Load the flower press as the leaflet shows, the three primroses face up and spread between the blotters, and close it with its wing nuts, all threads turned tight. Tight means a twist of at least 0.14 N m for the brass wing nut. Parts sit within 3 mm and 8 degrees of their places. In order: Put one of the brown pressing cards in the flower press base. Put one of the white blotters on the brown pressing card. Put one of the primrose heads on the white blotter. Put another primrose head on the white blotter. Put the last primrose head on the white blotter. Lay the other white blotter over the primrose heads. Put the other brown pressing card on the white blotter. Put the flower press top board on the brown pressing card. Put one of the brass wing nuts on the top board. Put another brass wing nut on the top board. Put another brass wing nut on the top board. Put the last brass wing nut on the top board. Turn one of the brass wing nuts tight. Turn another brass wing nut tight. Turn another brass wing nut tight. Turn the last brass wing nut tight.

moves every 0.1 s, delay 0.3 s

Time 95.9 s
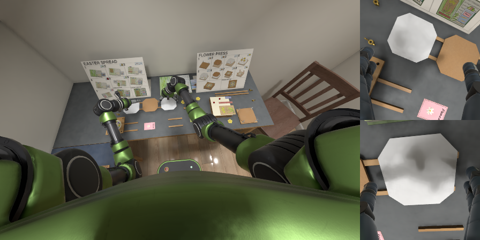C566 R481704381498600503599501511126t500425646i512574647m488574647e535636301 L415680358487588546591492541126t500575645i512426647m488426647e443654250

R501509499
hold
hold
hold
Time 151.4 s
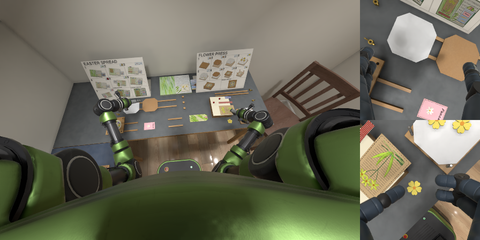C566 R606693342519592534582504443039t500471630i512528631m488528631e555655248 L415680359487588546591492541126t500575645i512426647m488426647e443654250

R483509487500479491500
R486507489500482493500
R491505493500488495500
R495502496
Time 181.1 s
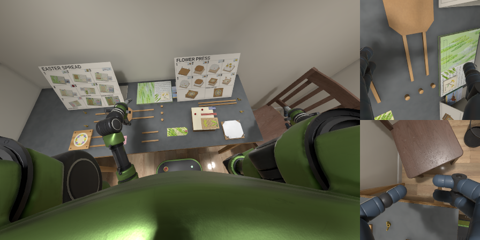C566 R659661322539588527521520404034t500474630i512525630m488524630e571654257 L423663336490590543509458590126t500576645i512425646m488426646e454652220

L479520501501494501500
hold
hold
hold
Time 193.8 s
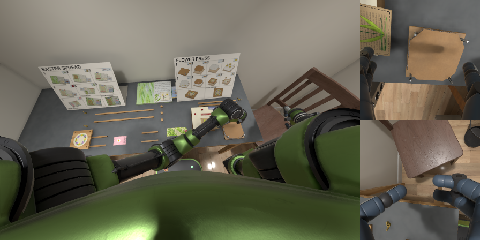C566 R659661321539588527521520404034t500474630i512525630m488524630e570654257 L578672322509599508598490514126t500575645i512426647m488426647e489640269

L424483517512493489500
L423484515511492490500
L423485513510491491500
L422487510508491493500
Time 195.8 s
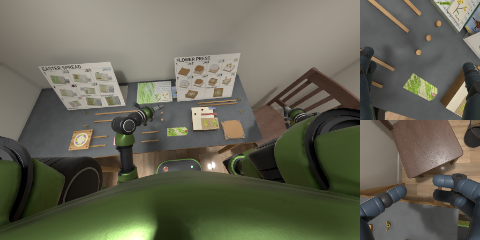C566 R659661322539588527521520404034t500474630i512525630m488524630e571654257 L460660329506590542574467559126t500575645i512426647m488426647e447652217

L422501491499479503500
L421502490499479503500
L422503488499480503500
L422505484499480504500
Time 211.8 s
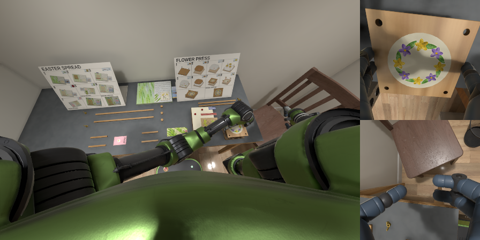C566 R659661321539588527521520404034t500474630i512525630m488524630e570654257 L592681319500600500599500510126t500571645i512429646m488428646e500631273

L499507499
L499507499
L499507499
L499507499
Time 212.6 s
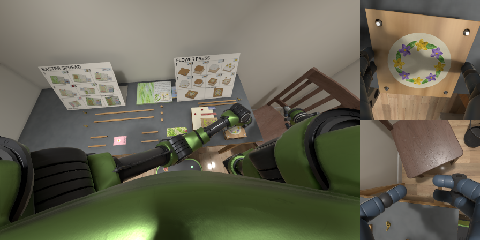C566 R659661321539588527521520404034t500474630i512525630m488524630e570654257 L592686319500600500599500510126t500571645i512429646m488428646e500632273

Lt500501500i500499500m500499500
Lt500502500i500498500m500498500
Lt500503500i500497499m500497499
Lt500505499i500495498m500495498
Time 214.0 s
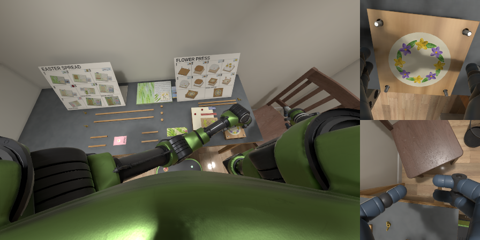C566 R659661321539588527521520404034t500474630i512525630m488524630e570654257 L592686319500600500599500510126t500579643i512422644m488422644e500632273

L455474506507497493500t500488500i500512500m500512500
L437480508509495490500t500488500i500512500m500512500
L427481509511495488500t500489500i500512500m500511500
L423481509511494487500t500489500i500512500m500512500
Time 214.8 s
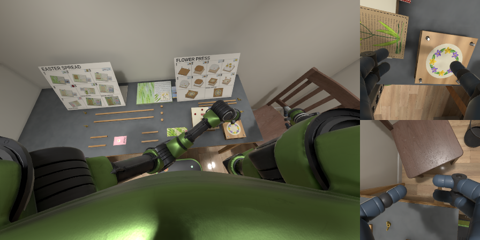C566 R659661321539588527521520404034t500474630i512525630m488524630e570654257 L570670322513598512598485515087t500553646i512449647m488449647e479646265

L420485508510492491500t500488500i500512500m500512500
L420487507508491493500t500488500i500512500m500512500
L420490506507490495500t500488500i500512500m500512500
L421492504505489498500t500487500i500512500m500512500
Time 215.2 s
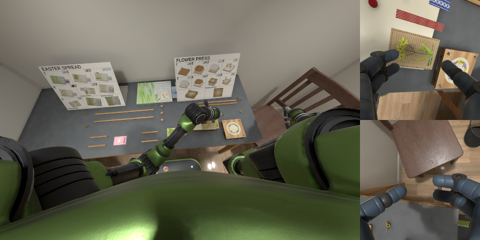C566 R659661321539588527521520404034t500474630i512525630m488524630e570654257 L547665326525594525594470518059t500539646i512463647m488463647e460653254

L421495502503488500500t500498500i500501500m500502500
L421497500501487502500t500494498i500505499m500505499
L421499499500486503500t500497500i500502500m500502500
L420500499500486503500t500493498i500505499m500505499
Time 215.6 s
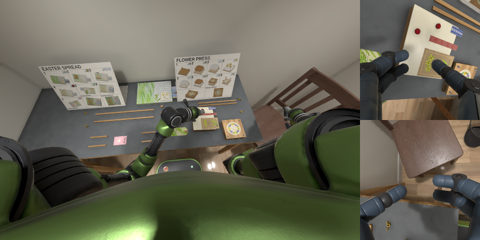C566 R659661321539588527521520404034t500474630i512525630m488524630e571654257 L523661328529589535589462525030t500524646i512477647m488477647e446655241

L420500499500485504500t500491497i500507498m500507498
L420500499500485504500t500500501i500501500m500501500
L421500499500484504500t500498500i500502500m500502500
L421500500500484504500t500502502i500500501m500499501
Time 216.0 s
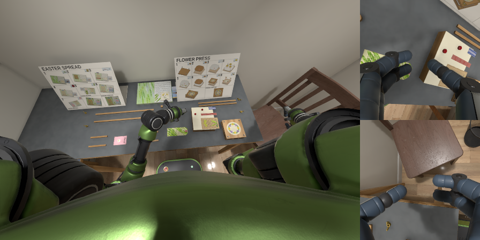C566 R659661322539588527521520404034t500474630i512525630m488524630e571654257 L499660329522589539585463536021t500519645i512481646m488481646e442654229

L421500500500483504500t500498500i500502500m500502500
L420500500500482504500t500501501i500500501m500500501
L420501499499481504500
L420501499499481503500
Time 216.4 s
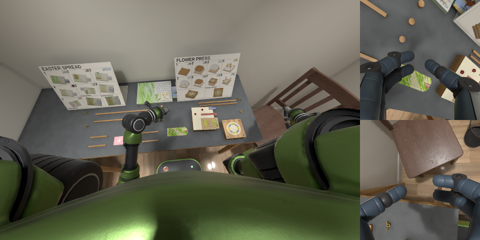C566 R659661322539588527521520404034t500474630i512525630m488524630e571654257 L474660329513590542580466550015t500516645i512484646m488484646e444652219

L420501500500480503500t500501500
L420501500500480503500
L420501500500480504500
L420503498500481504500
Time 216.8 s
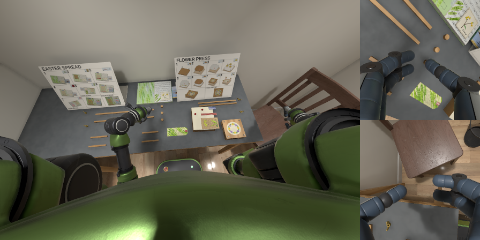C566 R659661322539588527521520404034t500474630i512525630m488524630e571654257 L450660329502590543570468564015t500516645i512484647m488484647e452652218

L420504497500481504500
L420507496500482504500
L420510494500483504500
L421513492500484504500
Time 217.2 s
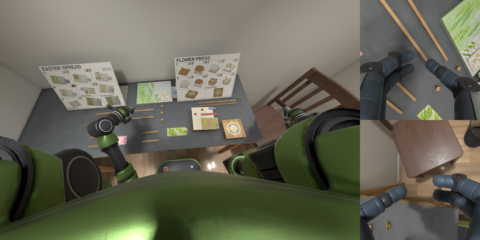C566 R659661322539588527521520404034t500474630i512525630m488524630e571654257 L426660329491590542556470577016t500517645i512484647m488484647e456653223

L421515490500485504500
L422517488500485504500
L422518488500486504500
L423519487500486504500
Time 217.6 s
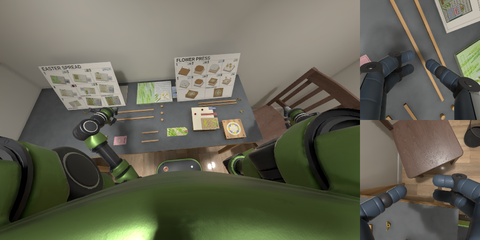C566 R659661322539588527521520404034t500474630i512525630m488524630e571654257 L401663328481589540543471586016t500517645i512484647m488484647e456654231

L423519487500487504500
L425519487500487504500
L429518488500488504500
L441515490500490503500
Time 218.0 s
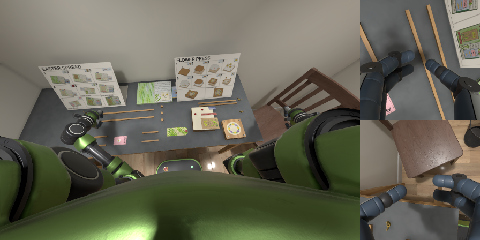C566 R659661322539588527521520404034t500474630i512525630m488524630e571654257 L378668325472589537531472591016t500517645i512484647m488484647e451655238

L456511492500492503500
L473507495
L486503497
hold
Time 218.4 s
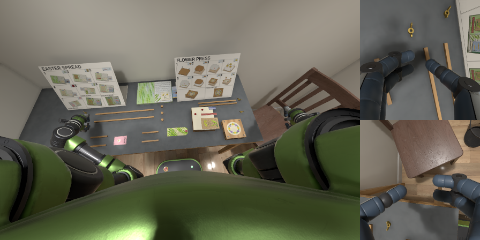C566 R659661322539588527521520404034t500474630i512525630m488524630e571654257 L356674321464587533520473594016t500517645i512484647m488484647e443655244

hold
hold
hold
hold
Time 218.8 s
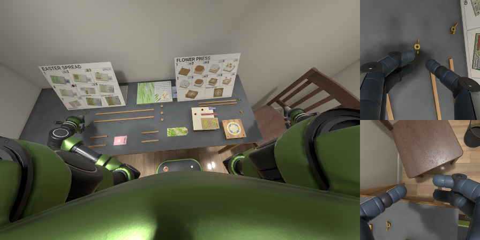C566 R659661322539588527521520404034t500474630i512525630m488524630e571654257 L349675320461587531516473595016t500517645i512484647m488484647e440655245

hold
L501500499
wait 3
L497504502496500495500
L494507504492500491500
L490511507488501486500
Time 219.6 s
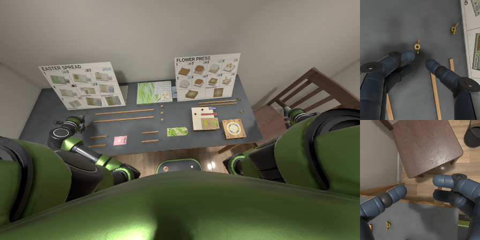C566 R659661322539588527521520404034t500474630i512525630m488524630e571654257 L349675320461587531516473595016t500517645i512484647m488484647e440655245

L488513508485501483500
L486514508484501480500
L486515508483501480500
L487515508484501481500
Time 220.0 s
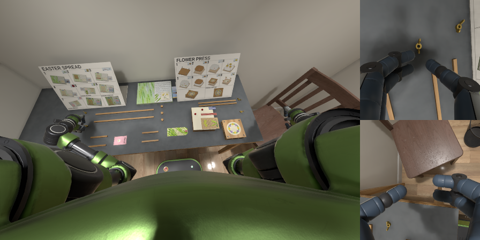C566 R659661322539588527521520404034t500474630i512525630m488524630e571654257 L348678321470592524515479597016t500517645i512484647m488484647e435654248

L489515507486501483500
L492515505490501487500
L495515503493500491500
L498515501
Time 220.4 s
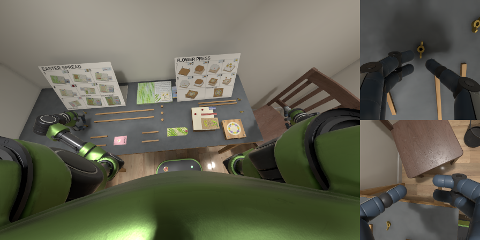C566 R660660321539588527521520404034t500474630i512525630m488524630e571654257 L344683324490599508513494599016t500517645i512484647m488484647e421650257

L500515500
L500511499
hold
hold
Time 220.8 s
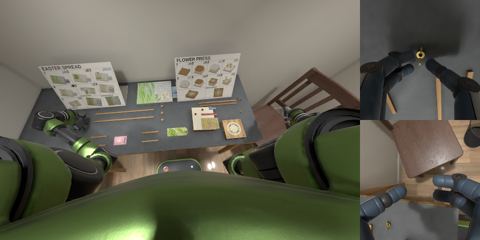C566 R660660321539588527521520404034t500474630i512525630m488524630e571654257 L343688325500600500513500599016t500517645i512484647m488484647e413646262

hold
hold
Lt500495500i500506500m500506500
hold
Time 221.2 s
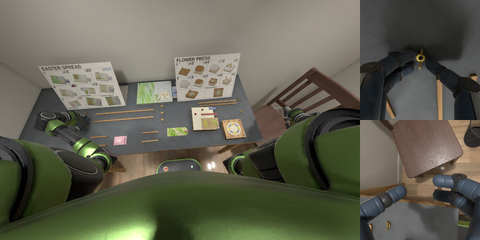C566 R660660321539588527521520404034t500474630i512525630m488524630e571654257 L343691325500600499513501599016t500517645i512484647m488484647e413646262

Lt500495500i500506500m500506500
Lt500495500i500506499m500506499
Lt500495500i500506499m500506499
Lt500495500i500506500m500505500
Lt500499499i500501499m500501499
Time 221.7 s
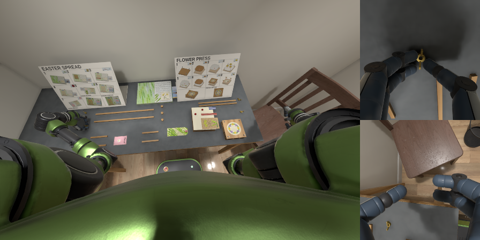C566 R660660321539588527521520404034t500474630i512525630m488524630e571654257 L343691325500600500513500599006t500512645i512489647m488489647e413646262

Lt500496497i500502498m500503498
Lt500493496i500504497m500505497
Lm500506497
Lt500493497i500505498
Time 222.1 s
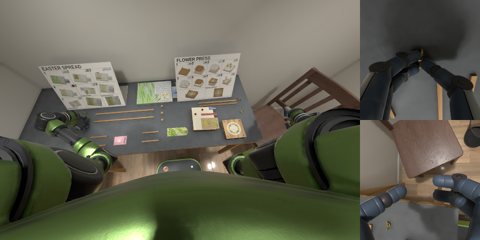C566 R660660321539588527521520404034t500474630i512525630m488524630e571654257 L343691325500600500513500599000t500509646i512493647m488493647e413646262

hold
hold
L500490499
L500480499
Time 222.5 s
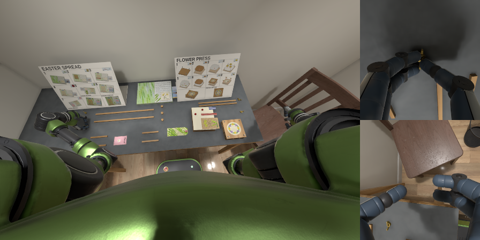C566 R660660321539588527521520404034t500474630i512525630m488524630e571654257 L343691325500600500513500599000t500508644i512493646m488493646e413646262

L500469500
L503464499501501500500
L514465499502502502500
L528470499505505503500
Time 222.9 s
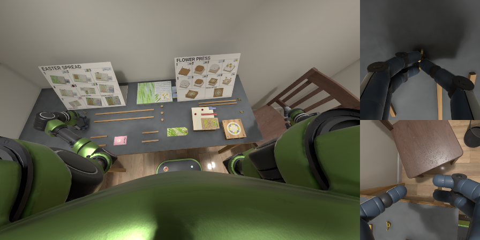C566 R660660321539588527521520404034t500474630i512525630m488524630e571654257 L343689325500600500513500599000t500508644i512493646m488493646e413646262

L547476498508507506500
L561480498511510508500
L571483498512511509500
L575484498513512510500
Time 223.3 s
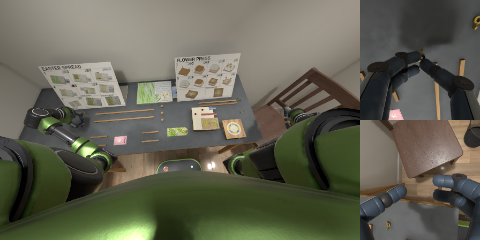C566 R660660321539588527521520404034t500474630i512525630m488524630e571654257 L346679325498600501515499599000t500508644i512493646m488493646e414646262

L576484498513512510500
L576484498513512509500
L576485498513513508500
L576487498512514507500
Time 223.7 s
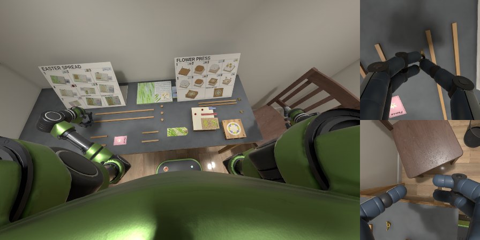C566 R659660321539588527521520404034t500474630i512525630m488524630e571654257 L365673325490598514526489596000t500508644i512493646m488493646e430653253

L576489498510515506500
L576491498509516505500
L576493498507518503500
L576495498505520501500
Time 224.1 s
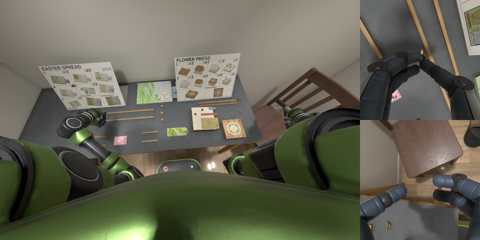C566 R659661321539588527521520404034t500474630i512525630m488524630e571654257 L388668325483594529540480589000t500508644i512493646m488493646e448655240

L575497498503521500500
L575498499501522499500
L575499499500522498500
L575500499500522498500
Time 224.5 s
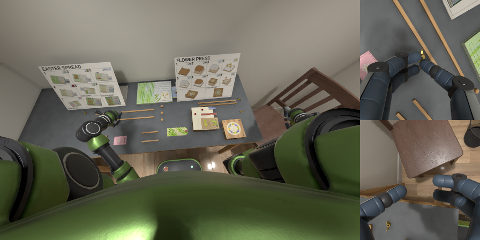C566 R659661322539588527521520404034t500474630i512525630m488524630e571654257 L412666325484591539556475579000t500508644i512493646m488493646e458653226

L575501499499522498500
L575500499500522498500
L575500500500522498500
L575500500500521497500
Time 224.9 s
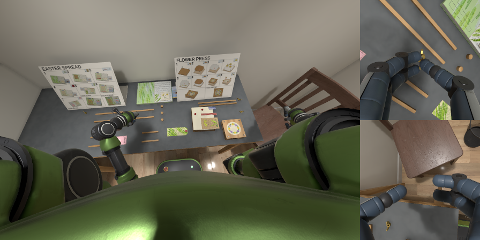C566 R659661322539588527521520404034t500474630i512525630m488524630e571654257 L435665325494590542573475564000t500508644i512493646m488493646e457651217

L575500500500521497500
L576500500500520497500
L576500500501520498500
L576500500501519498500
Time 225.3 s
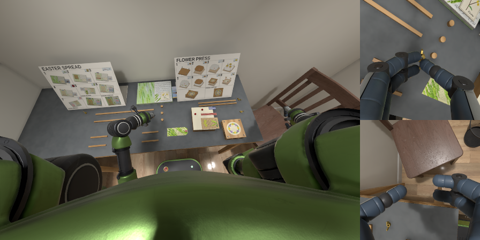C566 R659661322539588527521520404034t500474630i512525630m488524630e571654257 L459665325505590542585474546000t500508644i512493646m488493646e450651214

L576500500501519497500
L576500500500519497500
L576501501499518498500
L577502501498517500500
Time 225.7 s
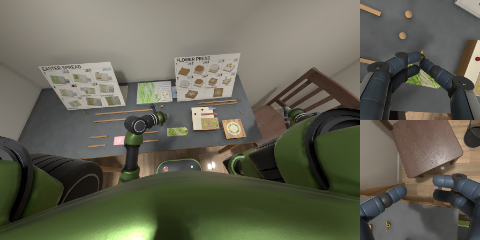C566 R659661322539588527521520404034t500474630i512525630m488524630e571654257 L483665325515590541592473527000t500508644i512493646m488493646e442652220

L577505501496516502500
L577506501495515504500
L577508501493513506500
L577510501491511508500
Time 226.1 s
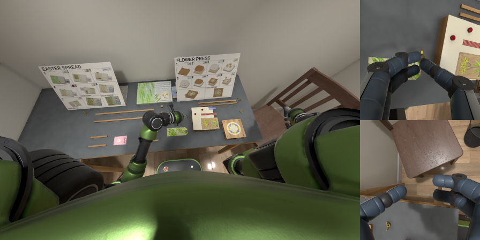C566 R659661322539588527521520404034t500474630i512525630m488524630e571654257 L506666326523590537595472509000t500508644i512493646m488493646e442654232

L577512501489510510500
L576513501488509511500
L576513501488509512500t500494498i500506498m500507497
L575512501488508512500
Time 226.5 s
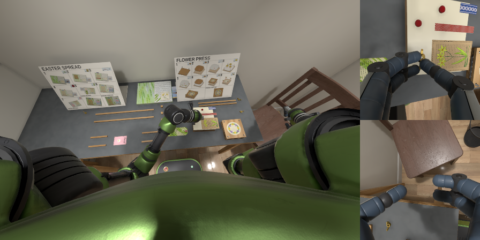C566 R659661322539588527521520404034t500474630i512525630m488524630e571654257 L530668326522593528597478497000t500508644i512493646m488493646e452655248

L573512501488508512500
L568511500489507511500
L556509500491506509500
L542506499493505506500
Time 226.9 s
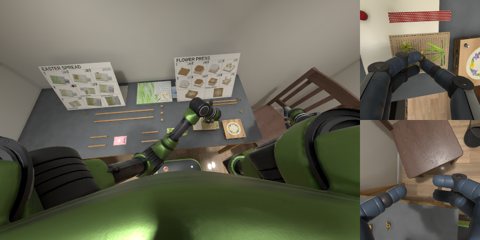C566 R659661321539588527521520404034t500474630i512525630m488524630e570654257 L553673326512598513599489489000t500508645i512493646m488493646e470649264

L524503499
L512501499
Lt500495498i500504498m500506498
Lt500496498i500503498m500505498
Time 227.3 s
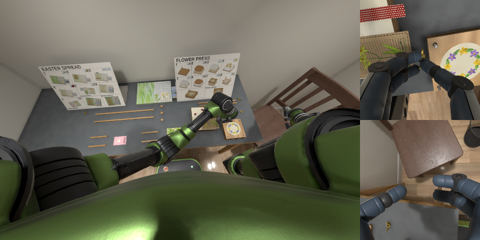C566 R659661321539588527521520404034t500474630i512525630m488524630e570654257 L572677326501600502599499483000t500508645i512493646m488493646e487639274

hold
Lt500496499
hold
L501501502
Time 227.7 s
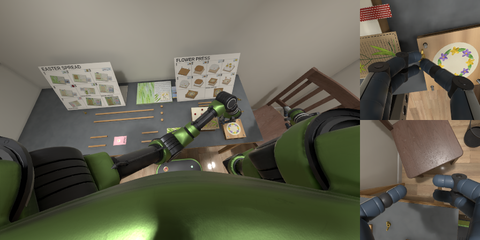C566 R659661321539588527521520404034t500474630i512525630m488524630e570654257 L575677326500600500598500482000t500508645i512493646m488493646e491636276

L503504505500500501500
L505506507
L506506507
L504505505
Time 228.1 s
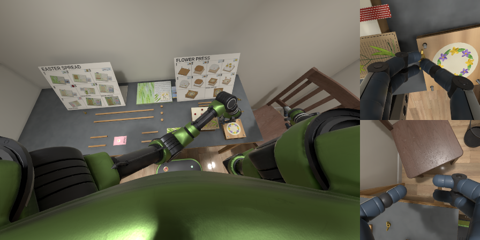C566 R659661321539588527521520404034t500474630i512525630m488524630e570654257 L575677326500600500598500482000t500509645i512493646m488493646e490636276

L502505503
L500504501
L500504500
L499503499
